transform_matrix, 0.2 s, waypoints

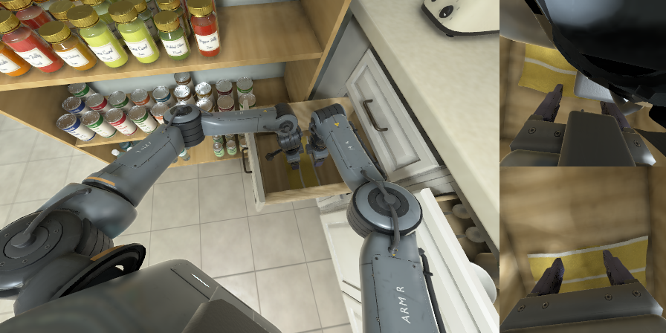R 631 -58 521, 15 -18 -97, -77 -63 0, 73. L 567 20 521, 20 -24 -95, -76 -65 0, 73. Base. Head 31 69. Camera 208 29 1207, 31 19 -93, 52 -85 0
right matrix: 0.615 -0.774 0.149 0.631 -0.753 -0.633 -0.178 -0.058 0.233 -0.003 -0.973 0.521; gripper: 0.073
left matrix: 0.615 -0.762 0.202 0.567 -0.723 -0.648 -0.241 0.020 0.315 0.003 -0.949 0.521; gripper: 0.073
base: 0.000 0.000 0.000
head: 0.548 1.201

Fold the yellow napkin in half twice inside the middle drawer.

right matrix: 0.616 -0.774 0.149 0.631 -0.753 -0.634 -0.178 -0.057 0.232 -0.003 -0.973 0.513
left matrix: 0.616 -0.762 0.202 0.567 -0.722 -0.648 -0.241 0.020 0.315 0.003 -0.949 0.512
